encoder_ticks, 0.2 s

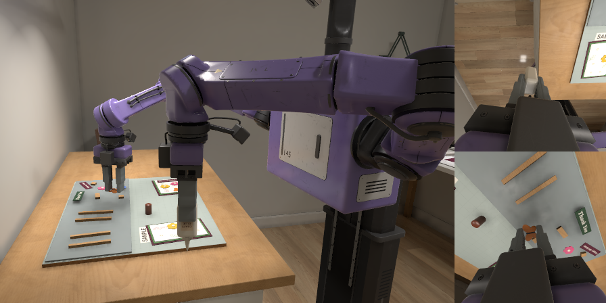R joints 117 49 53 89 -46 -89 1, 555 -300 908, 0 0 -100, 84 -55 0, 26. L joints 125 42 66 101 -32 -104 64, 490 170 1023, 0 0 -100, -36 -93 0, 23. Torso joints 703. Base. Camera 664 687 1268, -41 -88 -25, -91 42 4
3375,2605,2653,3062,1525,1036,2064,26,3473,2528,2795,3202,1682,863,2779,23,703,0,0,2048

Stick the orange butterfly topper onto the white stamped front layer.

3415,2561,2613,3113,1539,1077,2395,24,3474,2528,2795,3203,1683,863,2779,0,702,0,0,2048
